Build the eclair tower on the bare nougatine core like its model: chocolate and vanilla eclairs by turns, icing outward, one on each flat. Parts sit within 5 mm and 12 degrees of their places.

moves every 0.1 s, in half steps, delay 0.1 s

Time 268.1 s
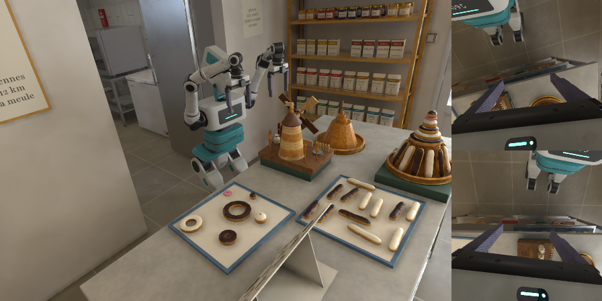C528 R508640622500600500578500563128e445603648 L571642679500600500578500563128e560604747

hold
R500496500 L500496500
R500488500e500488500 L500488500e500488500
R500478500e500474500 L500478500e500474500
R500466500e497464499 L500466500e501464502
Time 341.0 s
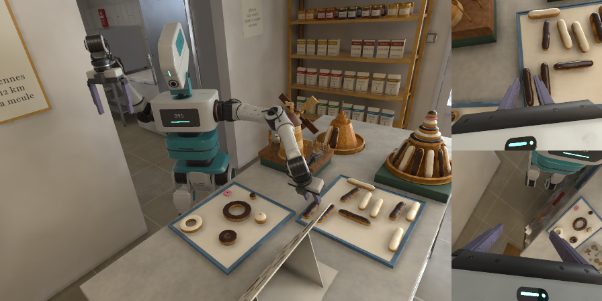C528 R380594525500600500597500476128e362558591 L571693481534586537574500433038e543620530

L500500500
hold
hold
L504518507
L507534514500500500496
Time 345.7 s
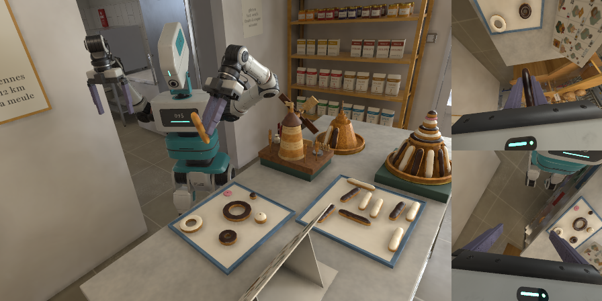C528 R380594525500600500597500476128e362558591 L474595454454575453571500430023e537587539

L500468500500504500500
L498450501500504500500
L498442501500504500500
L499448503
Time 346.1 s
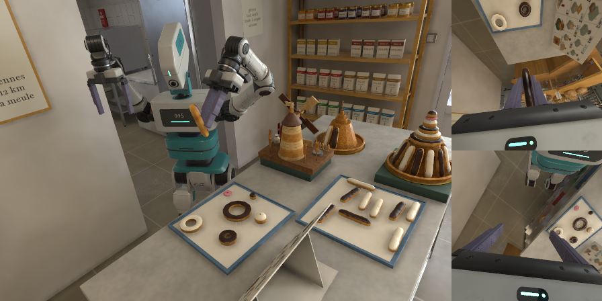C528 R380594525500600500597500476128e362558591 L474585454452575455569500427023e530582538

L499462503499502498500
L500478500
hold
hold
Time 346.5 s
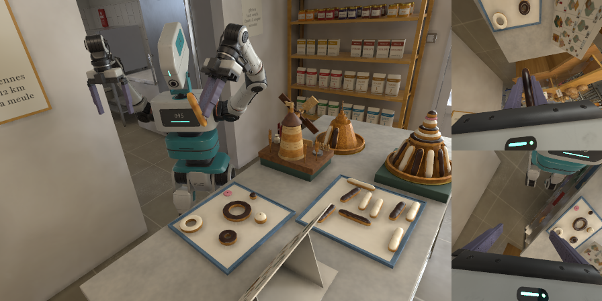C528 R380594525500600500597500476128e362558591 L474580455452576455568500427023e524579538

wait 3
B500500501
B500500505
B500500509
B500500512
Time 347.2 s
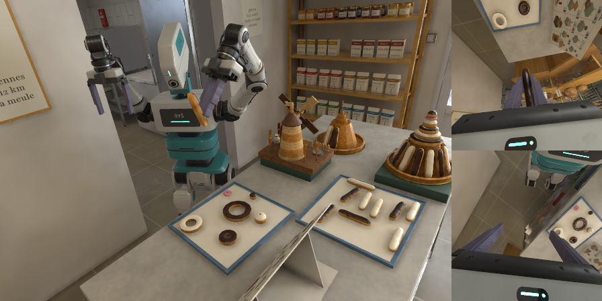C528 R381594525500600500597500477128e362558590 L475580455453576455569500427023e526579539

B500500514
B500500513
B500500510
B500500505
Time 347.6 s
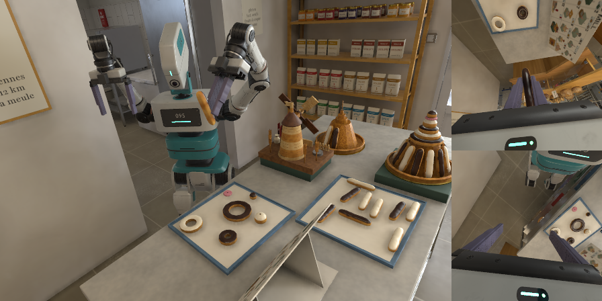C528 R384594523500600500598500480128e363558587 L482580456454576453571500430023e529579542

hold
B500500500
B500500501
B500500502
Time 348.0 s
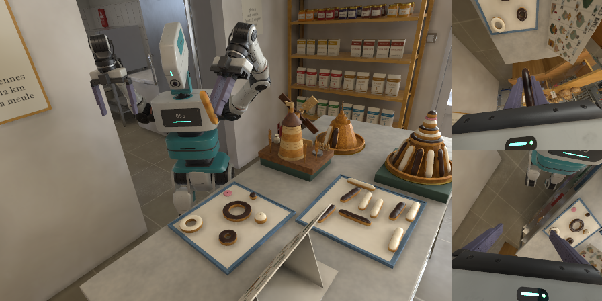C528 R385594522500600500598500481128e363558587 L483580457455576453572500431023e529579542

B500500503
B500500503
B500500503
B500500504
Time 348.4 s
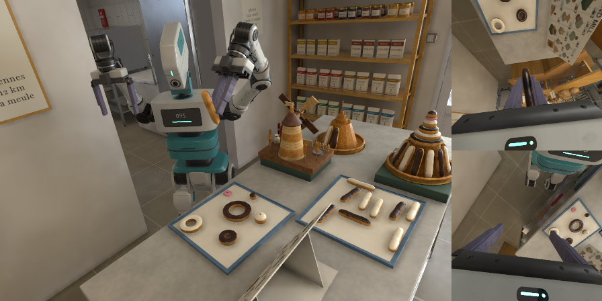C528 R386594522500600500598500482128e364558586 L484580457455576452573500431023e529579543

B500500505
B500500505
B500500506
B500500506
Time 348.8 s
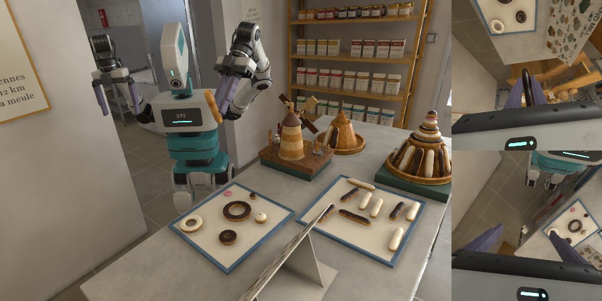C528 R387594521500600500599500483128e364558585 L487580458456576452574500432023e531579545

B500500507
B500500507
B500500507
B500500507
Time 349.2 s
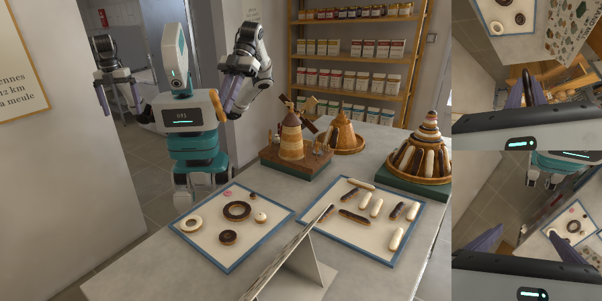C528 R389594520500600500599500486128e365558584 L490580459457576451575500434023e532579547

B500500508
B500500508
B500500509
B500500509
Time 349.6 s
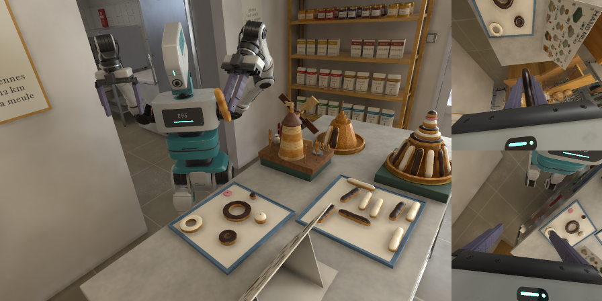C528 R392594519500600500599500488128e366558582 L494580460458576450577500436023e534579549

B500500509
B500500508
B500500509
B500500509
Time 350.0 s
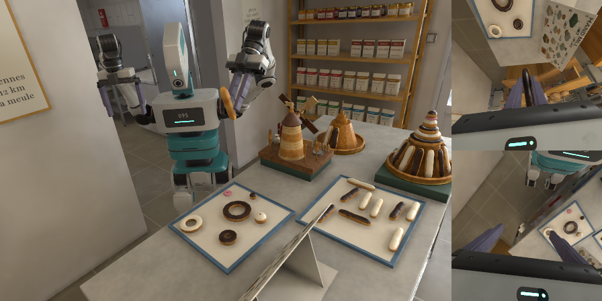C528 R395594517500600500600500491128e367558580 L498580462460576449578500438023e536579551

B500500509
B500500509
B500500509
B500500508
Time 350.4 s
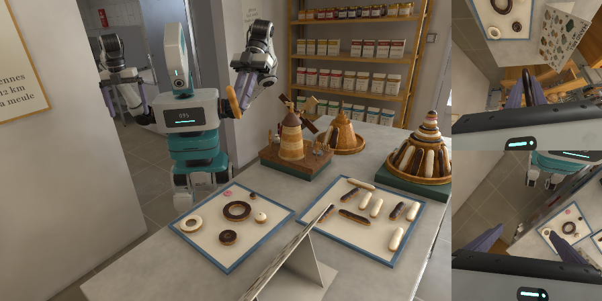C528 R397594516500600500600500493128e368558578 L503580463461576447580500440023e537579554

B500500508
B500500508
B500500508
B500500508
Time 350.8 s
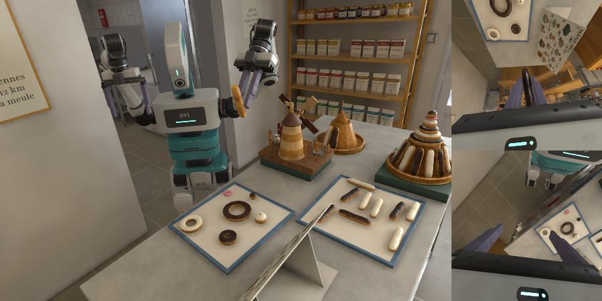C528 R400594515500600500600500496128e369558576 L506580465462576447581500442023e539579556

B500500507
B500500507
B500500506
B500500506
